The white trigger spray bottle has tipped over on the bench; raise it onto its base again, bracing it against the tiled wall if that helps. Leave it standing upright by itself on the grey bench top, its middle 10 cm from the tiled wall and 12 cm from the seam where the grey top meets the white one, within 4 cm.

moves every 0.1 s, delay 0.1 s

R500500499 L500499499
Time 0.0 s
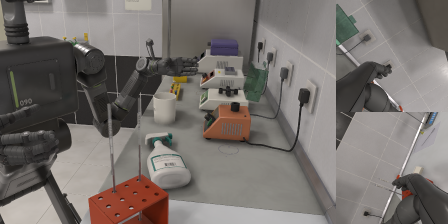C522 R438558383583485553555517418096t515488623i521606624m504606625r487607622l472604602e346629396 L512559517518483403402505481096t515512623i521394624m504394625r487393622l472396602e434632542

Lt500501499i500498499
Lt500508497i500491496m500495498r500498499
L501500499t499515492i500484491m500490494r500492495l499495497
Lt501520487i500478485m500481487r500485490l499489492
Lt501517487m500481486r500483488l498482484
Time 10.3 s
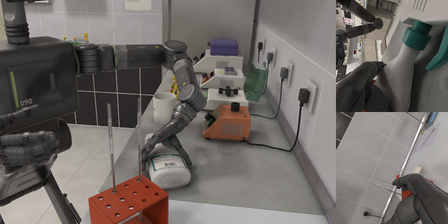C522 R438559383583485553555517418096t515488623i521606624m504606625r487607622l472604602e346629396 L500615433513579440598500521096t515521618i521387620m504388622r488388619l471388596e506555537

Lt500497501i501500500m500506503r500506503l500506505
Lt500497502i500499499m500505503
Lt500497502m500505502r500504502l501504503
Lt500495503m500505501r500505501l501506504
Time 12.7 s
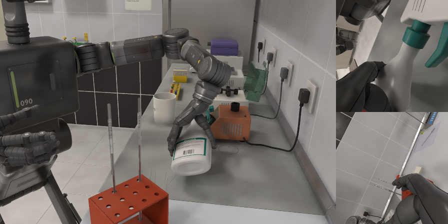C522 R438559383584485553555517418096t515488623i521606624m504606625r487607622l472604602e346629396 L525599434524587457587461470096t514508623i522389620m504394626r488394621l473399604e508540516

L529484498510514487500
L529486498509513488500
L530486497509513488500
L530486496509513487500
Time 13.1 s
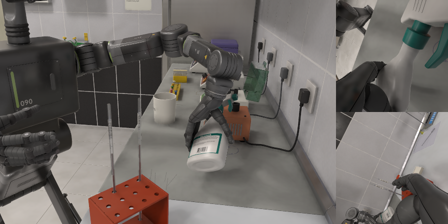C522 R438559383584485553555517418096t515488623i521606624m504606625r487607622l472604602e346629396 L536595434530588463574454451096t514508623i522389620m504394625r487394621l473399604e506536505

L529487496509514487500t496476502i498516505r502511502
L528488496509514487500
L529489496510513487500
L528490496510513487500
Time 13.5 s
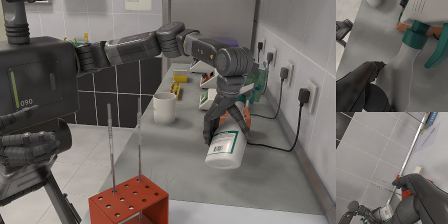C522 R438559383584485553555517418096t515488623i521606624m504606625r487607622l472604602e346629396 L549591432539586467554450432096t513508623i522389620m504394626r488394621l473399604e504534494

L528491495509513487500
L526492495509514487500
L525493495509514487500t498477502i498517505m501517501
L524494495509513487500
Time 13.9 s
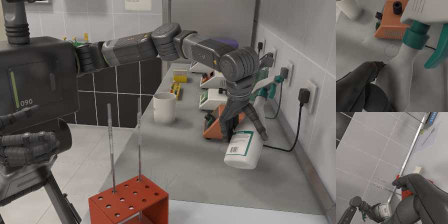C522 R438559383584485553555517418096t515488623i521606624m504606625r487607622l472604602e346629396 L562589429548582470528453416096t513508623i521389620m504394626r488394621l473399604e500535484

L523494495509513487500
L521495494509513487500
L520496494509513487500
L518497494509514487500
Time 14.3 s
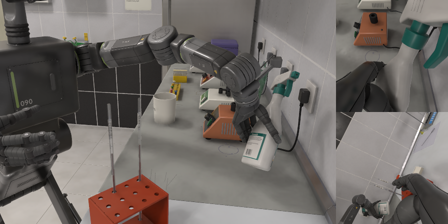C522 R438559383584485553555517418096t515488623i521606624m504606625r487607622l472604602e346629396 L571589427556578471507460408096t513508623i521389620m504394626r488394621l473399604e498537479

L516498494509514487500
L514500495509514488500t499478502r501512503e502507498
L512501494509513488500e503510502
L510502495509513487500e504510503
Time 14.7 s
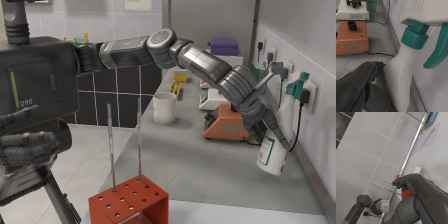C522 R438559383584485553555517418096t515488623i521606624m504606625r487607622l472604602e346629396 L578590424563571468480475405096t513508623i520389620m504394626r487394622l473399604e498539478

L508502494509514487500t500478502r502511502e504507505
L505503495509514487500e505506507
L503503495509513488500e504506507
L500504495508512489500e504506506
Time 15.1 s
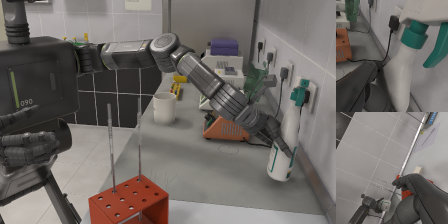C522 R438558383584485553555517418096t515488623i521606624m504606625r487607622l472604602e345628397 L581592421568564465462490408096t514508623i520389620m504394626r487394622l473399604e500542480

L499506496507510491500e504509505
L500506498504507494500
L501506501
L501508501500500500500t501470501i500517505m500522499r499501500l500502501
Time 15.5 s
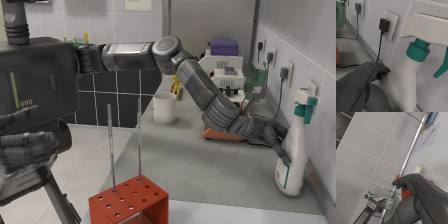C522 R438559383583485553555517418096t515488623i521606624m504606625r487607622l472604602e346629396 L581595420570560462452500412067t513490625i520405625m505410626r489405624l473399604e502545482

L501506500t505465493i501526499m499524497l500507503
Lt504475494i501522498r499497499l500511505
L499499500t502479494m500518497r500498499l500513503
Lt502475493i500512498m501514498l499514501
